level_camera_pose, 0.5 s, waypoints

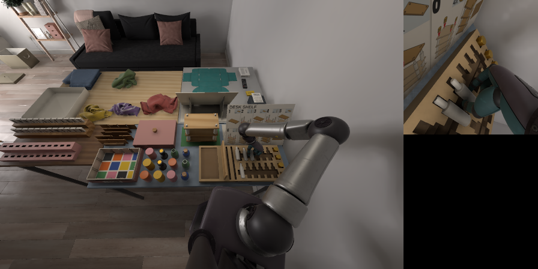R 333 822 363, -9 93 -35, 99 10 1, 10, tips 15 28 124, 15 62 125, 7 45 63, -10 43 56, -22 41 51. Camera 868, 0 84 53, 100 0 0
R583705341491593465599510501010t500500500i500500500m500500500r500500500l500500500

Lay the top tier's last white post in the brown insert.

R583708341491591460599510500000t501515495i502486495m500499500r500499500
